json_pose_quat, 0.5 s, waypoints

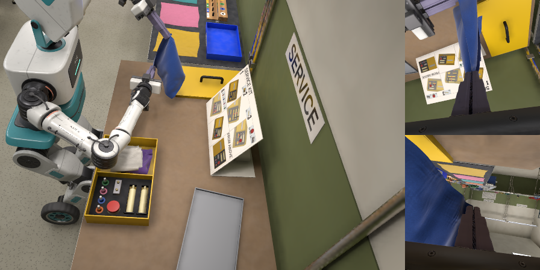R 442 133 153, 14 97 -18, -99 15 0, 2. L 498 108 359, 64 -19 -74, 28 96 0, 2. Base. Camera 494 -1046 1131, 13 63 -77, 99 -4 13
{"right": {"position": [0.442, 0.133, 0.153], "rotation": [0.485, -0.500, 0.582, 0.420], "gripper": 0.002}, "left": {"position": [0.498, 0.108, 0.359], "rotation": [0.354, 0.132, 0.924, -0.053], "gripper": 0.002}, "base": [0.000, 0.000, 0.000]}

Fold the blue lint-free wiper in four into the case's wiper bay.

{"right": {"position": [0.446, 0.132, 0.153], "gripper": 0.000}, "left": {"position": [0.498, 0.107, 0.359], "gripper": 0.000}}
